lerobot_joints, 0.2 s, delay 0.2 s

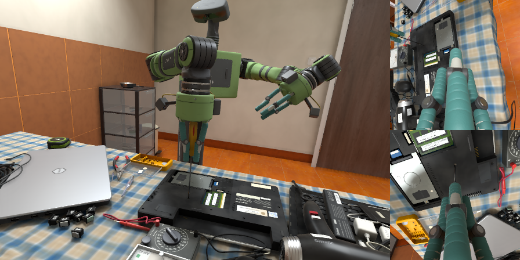R joints 83 34 -66 38 70 -98 -62, 609 -375 142, 1 -1 -100, 90 -44 2, 13. L joints 81 3 -64 43 -65 86 94, 540 -96 222, -28 -73 -62, -85 49 -18, 24. Torso joints 648. Camera 1033 -600 340, -85 46 -27, 46 89 6
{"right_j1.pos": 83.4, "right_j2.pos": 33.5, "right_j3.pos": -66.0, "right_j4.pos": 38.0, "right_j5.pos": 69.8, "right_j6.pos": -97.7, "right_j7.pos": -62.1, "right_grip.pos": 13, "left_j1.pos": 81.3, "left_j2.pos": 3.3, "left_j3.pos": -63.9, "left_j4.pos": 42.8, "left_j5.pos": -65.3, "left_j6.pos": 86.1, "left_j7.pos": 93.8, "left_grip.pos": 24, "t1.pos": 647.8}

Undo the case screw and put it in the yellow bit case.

{"right_j1.pos": 82.4, "right_j2.pos": 30.2, "right_j3.pos": -67.2, "right_j4.pos": 29.6, "right_j5.pos": 69.6, "right_j6.pos": -94.8, "right_j7.pos": -77.7, "right_grip.pos": 0, "left_j1.pos": 81.3, "left_j2.pos": 3.3, "left_j3.pos": -63.9, "left_j4.pos": 42.8, "left_j5.pos": -65.3, "left_j6.pos": 86.1, "left_j7.pos": 93.8, "left_grip.pos": 24, "t1.pos": 646.3}
